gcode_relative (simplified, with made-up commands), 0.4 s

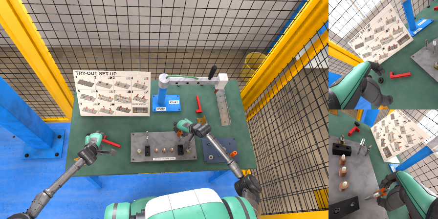R 508 -102 68, 0 1 -100, 71 70 1, 24, tips 15 27 124, 24 66 125, 6 66 126, -10 41 61, -22 40 55. L 413 328 172, 1 -1 -100, -100 0 -1, 68, tips 15 -6 124, 24 -88 125, 6 -89 125, -10 -40 66, -22 -39 60. Base. Camera 39 120 1336, 44 -10 -89, -6 -100 8

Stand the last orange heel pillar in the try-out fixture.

T1 G91 G1 X0.0 Y0.0 Z1.9 A0.0 B0.0 C0.0 S27.7
T1 M100 (thumb) 0.7 -2.6 0.0
T1 M100 (index) 0.0 2.7 0.0
T1 M100 (middle) 0.0 3.4 0.0
T1 M100 (ring) 0.1 -0.1 2.2
T1 M100 (little) 0.6 -1.0 2.9
T2 G91 G1 X0.0 Y0.0 Z0.0 A0.0 B0.0 C0.0 S68.4
